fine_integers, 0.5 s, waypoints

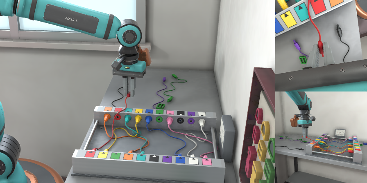R 551 98 89, 0 0 -100, -99 17 0, 12. Camera 712 -1121 651, -10 91 -41, 99 11 0
55140,9759,8935,-20198,23995,3,1232

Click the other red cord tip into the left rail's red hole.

52751,-3044,9796,-21818,22547,3,32
